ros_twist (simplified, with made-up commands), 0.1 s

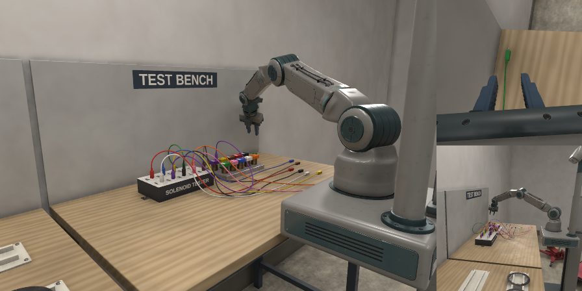R 743 -394 145, 27 -50 -82, -96 -23 -18, 34. Base. Camera -201 786 377, 70 -69 -20, -70 -71 -1

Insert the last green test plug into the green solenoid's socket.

twist: {linear: {x: 0.072, y: -0.163, z: -0.075}, angular: {x: -0.62, y: 0.10, z: 0.31}}
gripper: {position: 0.034}
cmd_vel: {linear: {x: 0.000, y: 0.000}, angular: {z: 0.00}}
